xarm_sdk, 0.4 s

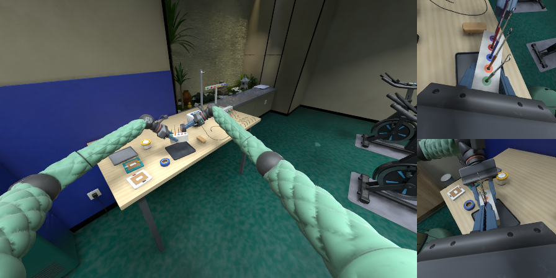R 971 194 986, -26 84 -48, 96 29 -1, 3. L 944 270 912, 27 -68 -68, -93 -37 0, 44. Camera 157 9 1410, 84 4 -53, 5 -100 0
right.set_servo_cartesian([971.4, 194.3, 985.5, -179.3, -61.4, 106.4])
right.set_gripper_position(22)
left.set_servo_cartesian([943.7, 269.6, 911.8, 179.9, -46.8, -68.3])
left.set_gripper_position(339)

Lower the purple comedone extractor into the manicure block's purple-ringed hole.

right.set_servo_cartesian([971.8, 194.4, 975.8, -179.3, -61.4, 106.4])
right.set_gripper_position(0)
left.set_servo_cartesian([943.5, 269.8, 913.4, 179.9, -47.2, -68.3])
left.set_gripper_position(261)
